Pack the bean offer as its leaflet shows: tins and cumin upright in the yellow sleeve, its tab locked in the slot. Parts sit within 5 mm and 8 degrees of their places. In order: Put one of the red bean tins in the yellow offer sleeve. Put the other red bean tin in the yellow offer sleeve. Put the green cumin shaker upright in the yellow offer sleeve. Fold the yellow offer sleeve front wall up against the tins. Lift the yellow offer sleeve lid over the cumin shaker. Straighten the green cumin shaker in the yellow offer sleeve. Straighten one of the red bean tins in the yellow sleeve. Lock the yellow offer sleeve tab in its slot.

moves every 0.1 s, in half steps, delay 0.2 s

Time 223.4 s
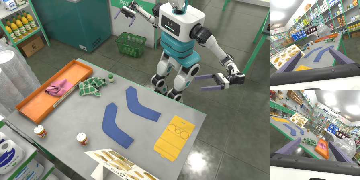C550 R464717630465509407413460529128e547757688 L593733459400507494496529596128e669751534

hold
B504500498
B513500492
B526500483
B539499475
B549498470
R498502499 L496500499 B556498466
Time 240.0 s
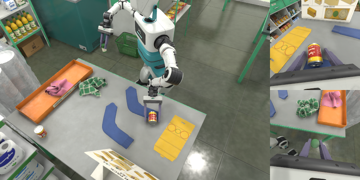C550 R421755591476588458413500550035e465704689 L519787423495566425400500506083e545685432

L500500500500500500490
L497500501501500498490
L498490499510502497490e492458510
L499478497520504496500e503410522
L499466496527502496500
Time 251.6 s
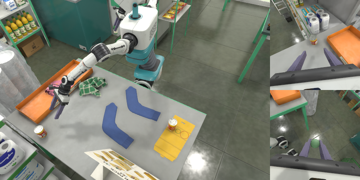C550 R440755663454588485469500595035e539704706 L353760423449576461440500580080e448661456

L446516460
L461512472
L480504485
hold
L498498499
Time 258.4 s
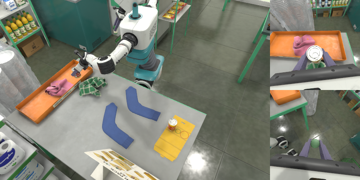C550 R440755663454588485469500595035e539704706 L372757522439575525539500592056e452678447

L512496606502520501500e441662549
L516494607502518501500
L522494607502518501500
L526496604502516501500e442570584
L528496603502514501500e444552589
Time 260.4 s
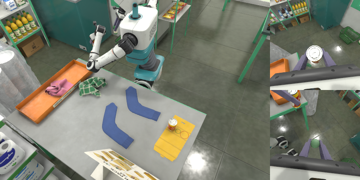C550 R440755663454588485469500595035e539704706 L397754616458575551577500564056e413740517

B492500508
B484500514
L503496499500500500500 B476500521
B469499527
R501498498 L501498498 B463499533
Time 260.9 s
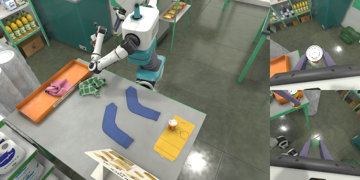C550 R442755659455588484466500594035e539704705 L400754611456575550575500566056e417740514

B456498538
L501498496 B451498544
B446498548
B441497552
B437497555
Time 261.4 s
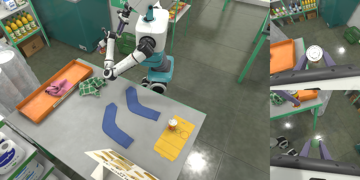C550 R452755640458588477453500588035e541705701 L418754587450575543565500576056e447740495

B435496558
L500498500 B433496560
R500500500 L500500500498498499500 B431496562
B430496562
B430496562
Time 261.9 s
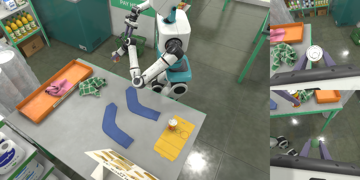C550 R473755616464588469434500576035e546705695 L451754556441575531546500589056e498740473

R500500500 B431496561
B433496559
B436497556
B440497554
B444497550
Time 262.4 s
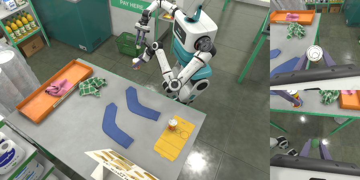C550 R500755596472588461419500558035e552705689 L493754533436575515523500597056e558740464

B448498546
R499500502 B454498541
B460499536
L497500501 B466499530
B473500524
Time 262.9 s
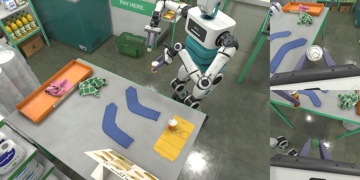C550 R524755586479588457410500543035e558705687 L528754522434575503506500600056e606740466

B480500518
R497500501 L497500501500502500500 B487500512
hold
B504500506
B513500515
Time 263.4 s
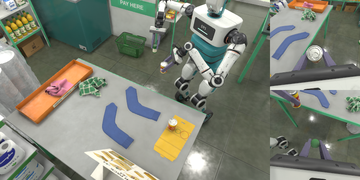C550 R533755583483588455407500536035e562704686 L542754520434575499499500600056e628740470

B521500527
L499500496 B529501538
B538502548
R499500496 B545503557
B550503564
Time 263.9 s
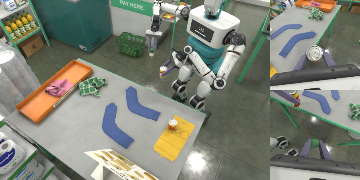C550 R524755566487588453404500527035e546704674 L539754504434575493489501599056e629740464

L501500498 B554503570
B557504573
B559504575
B560504576
L502498501500498500500 B558504575
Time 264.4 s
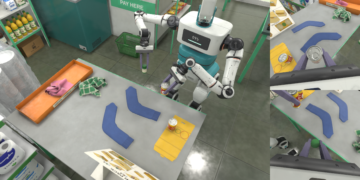C550 R508755515500588452400500501035e503705628 L539754460439575476464500593056e636740445

B555504571
B551504566
B546503559
B540502551
L499498502 B533501541
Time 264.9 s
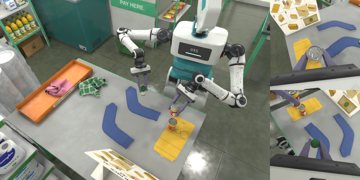C550 R507755460513588454404500473035e470705566 L551754415448575460439500579056e649740427

B524500531
B515500520
R501498504 L499496504 B506500509
R499498504
R499500504
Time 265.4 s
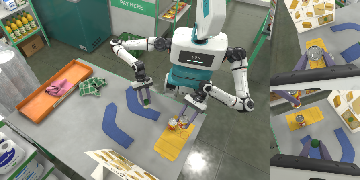C550 R511755435519588456408500462035e460705530 L560754396453575454430500571056e657740420

hold
L500500500
hold
L499500502500502500500
hold
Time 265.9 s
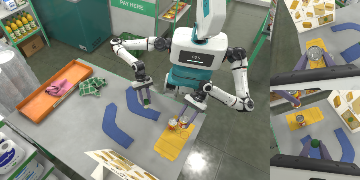C550 R511755436518588456408500462035e460704531 L560754396453575454430500571056e657740420

hold
hold
L516520497500496500500
L530544491500494500500
L535560491499494502500
L530566491500494500500
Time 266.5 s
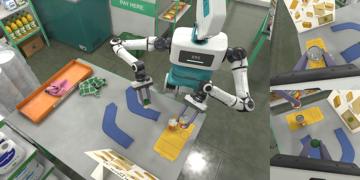C550 R510755436519588456408500462035e460704531 L561756396454575453429500571056e658741420

L518566496
L507562498500498500500
L502560501
L500556500
L499540502
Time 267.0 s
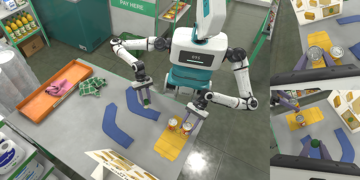C550 R511755436519588456408500462035e460704531 L568773394455575452427500568056e669747428

L500524500
hold
hold
hold
hold
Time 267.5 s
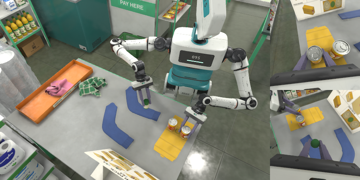C550 R511755436518588456408500462035e460704531 L568783394455575451427500568056e671750431

L500500500500500500516
hold
hold
hold
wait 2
L501496503
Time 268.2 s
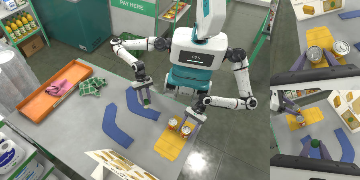C550 R511755436519588456408500462035e460704531 L568783394455575451427500568072e671750431

L509476510
R503500497 L518450517
R524500485500492500500 L522430522500502500500
R549502468500484500500 L524424521500506500500
R571504453500480500500 L521446505500514500500
R587504445500476500500 L516474491502526501500
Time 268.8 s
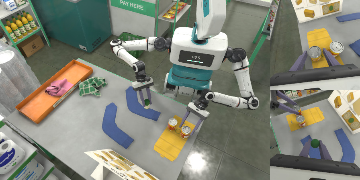C550 R513755435520588456409500459035e460707528 L571773398455575452427500568072e672748429

R594504441500472500500 L512492483502532501500
R594504441500472500500 L514500484499534502493
R592504441498472499500 L518502491499536502500
R592504443498472499500 L523502500501536503484
R594504443498474499500 L528502505501536503500
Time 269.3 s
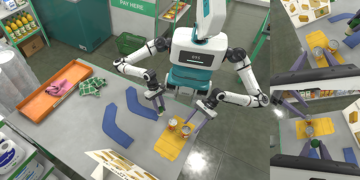C550 R536757420529588463421501439035e468724496 L575766396444575464445500584072e684740428

R588504446498476499500 L532504511499536502492
R567504458498480499500 L533502515499536502500
R546502471498486499500 L535502516499536502491
R525500483498492499500 L534502518499536502500
R511500493 L534502518501538503491
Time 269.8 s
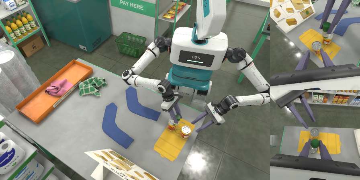C550 R560758406537588471438500422035e483728472 L583766398434574485477499597048e697732432

L535502516501538503500
R500500500501500498500 L535502516499538502492
L537502517499538502500
L537502517499538502491
L537504517499538502500
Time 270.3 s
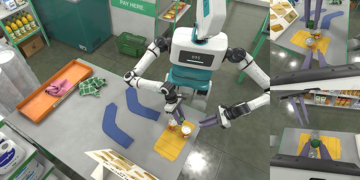C550 R564758403539588471441500419035e486728470 L593767403431572509512499599022e703727435

L537504517500536500494
L537502515500536500500
L537502515499534502495
L530502512499528502500
L520502509500520500500
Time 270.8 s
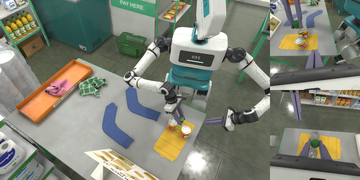C550 R563758403539587472441500419035e486728470 L602767407437571530543499590003e702727434

L511500506
L504500501
hold
hold
R503520499 L483512511
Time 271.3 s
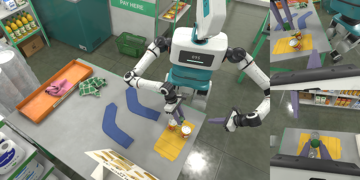C550 R563758403539587472441500419035e486728470 L608768409443571542559500581000e701727433

R504542499500498500500 L466526526
R504554501 L449538537
R500556500 L438544544
R498558499 L434546549
R499556502 L434546549
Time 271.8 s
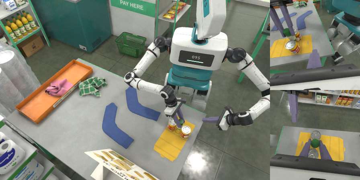C550 R564767404539588472442500419035e486731472 L600774416443571542559500581000e699731433

R500544500 L440542545
R500530500 L452536536500498500500
R499522502 L471528524
R500516500 L486520510
R500508500 L495518502
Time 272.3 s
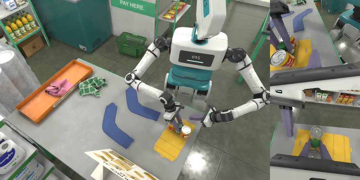C550 R564779403540587472442500419035e487737475 L585785427443571542559500581000e690740432

L497518501
L498512499
hold
hold
L494502494
L489502490500502500500
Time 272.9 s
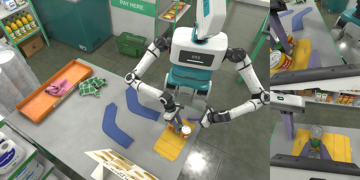C550 R564780404539587471442500419035e486737476 L583789428442570541558500581000e689742433

L486500487
L489500490
L496498494
L497494497
L497488497
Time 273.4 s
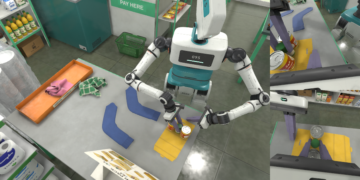C550 R564780404539587471442500419035e486737476 L581789427443570542559499581000e686742432

L497482497
L496478494
L494474494
L492470491
L491468489
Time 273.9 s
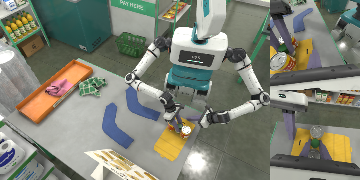C550 R564780403539587471442500419035e486737476 L581786426443571542559499581000e686741431

L488468485
L485468482
L483468477
L479472474
L478476471
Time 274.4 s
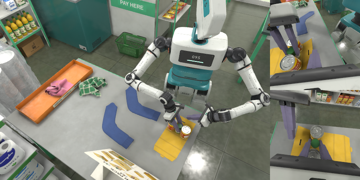C550 R564780403539587471442500419035e486737476 L579779424443571542559499581000e684739427

L478480471
L479488474
L483492477
L488496485
hold
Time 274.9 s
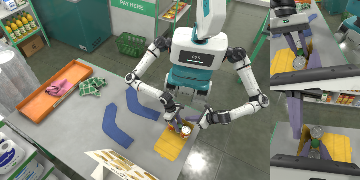C550 R564780403539587471442500419035e486737476 L574772417443571542559500581000e677737423

hold
hold
R500504500502500501510
R500496500502500501507
R500472500
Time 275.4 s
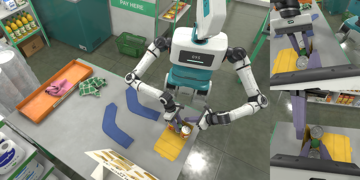C550 R564780403539587471442500419035e486737476 L572771415443571542559500581000e676736422

R499444497500500500504
R489436490500500500500
R476446477499500497492
R454480455
R435516437499500497492
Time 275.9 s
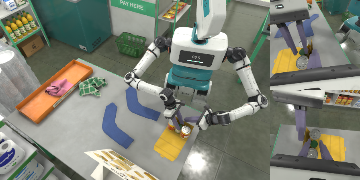C550 R563770403539588472442500419039e486733473 L572771415443570542559500581000e676736422

R427530430497500497500 L496502494
R425532430497500497491 L491500489
R425530428497500497500 L489500488
R427530428497500497494 L491502489
R427532430 L494502494
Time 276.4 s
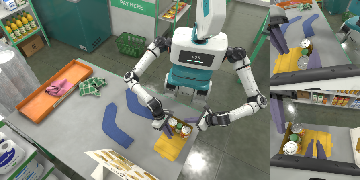C550 R544773384542586471442501419014e485730472 L571771414443570542559500581000e675736421

R429532431496500499495
R439534439496502499500
R450536453496502499500
R474538476
R494536494
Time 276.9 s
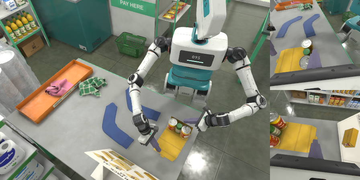C550 R526782366545584469442501419000e492727463 L570770412443570542559500581000e673736421

R502530501 L500504500
R500520500
R500512500
hold
hold
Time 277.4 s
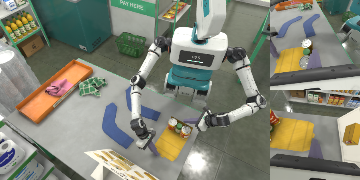C550 R524789365545584468442500419000e496728461 L570770412443570542559500581000e673736421

R502504505
R505502510
R507502511
R508500509
R504496506
R503492503
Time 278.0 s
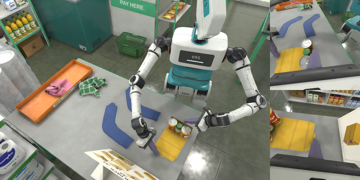C550 R525789366544584467441499419000e494729463 L570770412443570542559500581000e673736421

R503484503
R504476501
R505468504
R507462504
R508456507
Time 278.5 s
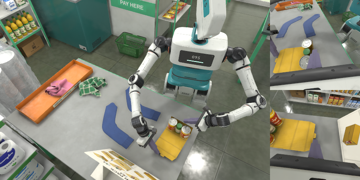C550 R525786367544584468441499419000e493729464 L570770412443570542559500581000e673736421

R509454510
R511456512
R511462510
R506490502
R498524493
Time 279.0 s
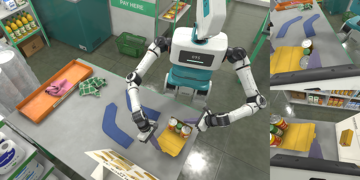C550 R526775369544584468442499419000e489725465 L570770412443570542559500581000e673736421

R489550488
R488558485
R489552488
R491540489
R494528494
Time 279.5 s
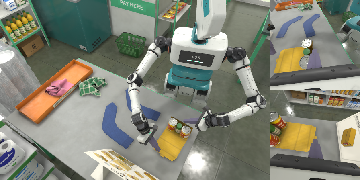C550 R526782367545584468442500419000e492727464 L570770412443570542559500581000e673736421

R499518497
R503508503
R504500508
R502488505
R504478506
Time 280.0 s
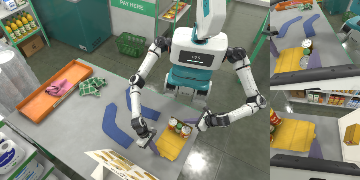C550 R525788366544584468442500419000e494729463 L570770412443570542559500581000e673736421

R506466506
R509458510
R513450513
R515446518
R519442524
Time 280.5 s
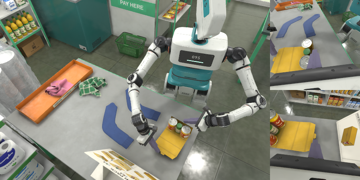C550 R526781367544584467441499419000e491727465 L570770412443570542559500581000e673736421

R526438530e483494511
R530438536
R534442541
R538444549
R542448555
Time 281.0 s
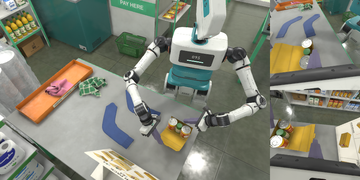C550 R530765374543584467441499419000e485724468 L570770412442570542559500581000e673736421

R545456560
R546466562
R545476560
R542486557
R536492548
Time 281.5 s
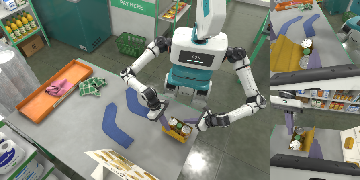C550 R542751390544584467441499419000e479722474 L570770412442570542559500581000e673736421

R527498539
R514500522
R504502506
hold
hold
